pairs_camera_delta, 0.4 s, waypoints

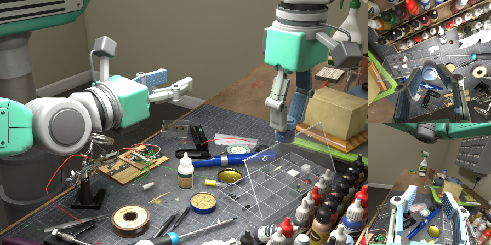R -19 -69 630, 69 -33 64, 73 31 -61, 48. L 151 -6 553, 1 89 45, -76 30 -58, 29. Base. Camera 440, 0 -89 -46

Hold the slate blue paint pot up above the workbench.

R: position x=+42 y=-9 z=+44 rotation rx=-0.1 ry=+0.1 rz=+0.0 | L: position x=-46 y=-85 z=+115 rotation rx=+0.3 ry=-0.2 rz=+0.3 grip=-29 | base forward=+0 left=+0 turn_left=+0.0
